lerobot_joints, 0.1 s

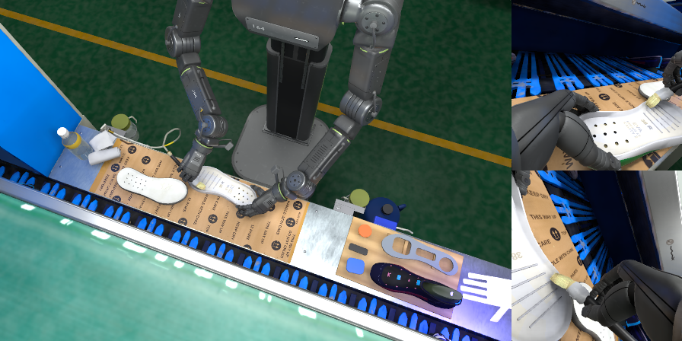R joints 3 26 -43 99 -31 -64 47, 454 -191 71, 20 -41 -89, 98 9 18, 10, tips 15 25 105, 16 49 105, 3 45 105, -10 41 101, -23 42 92. L joints 8 11 -29 67 80 -31 -18, 449 3 26, -14 -75 -65, -98 18 0, 70, tips 13 2 105, 18 -80 106, 4 -81 106, -10 -81 102, -23 -79 90. Torso joints 853. Base. Camera 781 188 1252, -33 -14 -93, -34 94 -2
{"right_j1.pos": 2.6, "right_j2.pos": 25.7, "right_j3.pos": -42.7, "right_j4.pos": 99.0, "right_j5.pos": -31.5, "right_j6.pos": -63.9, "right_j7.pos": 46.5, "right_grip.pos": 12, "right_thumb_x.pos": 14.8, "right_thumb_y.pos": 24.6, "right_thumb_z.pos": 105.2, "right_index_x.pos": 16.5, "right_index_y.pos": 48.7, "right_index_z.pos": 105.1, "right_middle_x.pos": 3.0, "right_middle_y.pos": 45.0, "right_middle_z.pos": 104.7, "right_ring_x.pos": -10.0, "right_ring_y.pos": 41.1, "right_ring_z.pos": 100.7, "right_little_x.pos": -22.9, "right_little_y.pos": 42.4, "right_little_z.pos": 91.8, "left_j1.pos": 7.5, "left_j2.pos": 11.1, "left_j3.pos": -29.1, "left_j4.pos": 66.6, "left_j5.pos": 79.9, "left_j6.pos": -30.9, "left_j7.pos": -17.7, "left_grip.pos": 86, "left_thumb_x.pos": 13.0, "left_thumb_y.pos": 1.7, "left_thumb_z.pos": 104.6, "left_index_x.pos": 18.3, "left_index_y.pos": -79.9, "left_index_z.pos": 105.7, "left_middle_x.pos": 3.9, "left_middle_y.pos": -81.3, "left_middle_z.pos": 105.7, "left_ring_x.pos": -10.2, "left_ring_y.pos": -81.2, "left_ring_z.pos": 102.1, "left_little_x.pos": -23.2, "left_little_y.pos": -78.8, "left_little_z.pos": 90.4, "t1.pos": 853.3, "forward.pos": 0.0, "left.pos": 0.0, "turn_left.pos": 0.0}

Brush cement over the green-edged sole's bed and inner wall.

{"right_j1.pos": 1.5, "right_j2.pos": 24.7, "right_j3.pos": -42.9, "right_j4.pos": 100.4, "right_j5.pos": -32.9, "right_j6.pos": -65.5, "right_j7.pos": 47.2, "right_grip.pos": 0, "right_thumb_x.pos": 10.7, "right_thumb_y.pos": 47.8, "right_thumb_z.pos": 96.9, "right_index_x.pos": 16.7, "right_index_y.pos": 36.5, "right_index_z.pos": 100.1, "right_middle_x.pos": 3.3, "right_middle_y.pos": 38.6, "right_middle_z.pos": 100.9, "right_ring_x.pos": -9.3, "right_ring_y.pos": 37.8, "right_ring_z.pos": 99.6, "right_little_x.pos": -22.2, "right_little_y.pos": 42.5, "right_little_z.pos": 91.0, "left_j1.pos": 7.7, "left_j2.pos": 11.0, "left_j3.pos": -29.0, "left_j4.pos": 66.3, "left_j5.pos": 80.1, "left_j6.pos": -31.1, "left_j7.pos": -17.8, "left_grip.pos": 68, "left_thumb_x.pos": 13.0, "left_thumb_y.pos": -19.7, "left_thumb_z.pos": 104.6, "left_index_x.pos": 18.2, "left_index_y.pos": -69.4, "left_index_z.pos": 106.7, "left_middle_x.pos": 3.9, "left_middle_y.pos": -74.9, "left_middle_z.pos": 105.7, "left_ring_x.pos": -10.2, "left_ring_y.pos": -77.7, "left_ring_z.pos": 102.3, "left_little_x.pos": -25.7, "left_little_y.pos": -79.0, "left_little_z.pos": 90.6, "t1.pos": 853.2, "forward.pos": 0.0, "left.pos": 0.0, "turn_left.pos": 0.0}
